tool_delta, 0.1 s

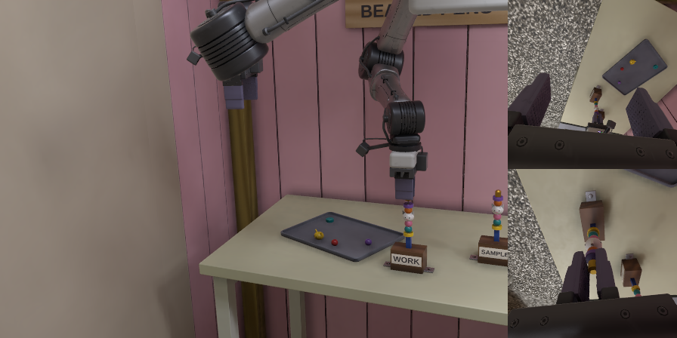R 312 479 1363, 0 100 0, 37 0 93, 12. L -41 244 1376, 0 100 0, 28 0 96, 94. Base. Camera 665, -2 28 96, 100 6 0

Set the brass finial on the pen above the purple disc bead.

R500500504500500500497 L500500500 B500500500
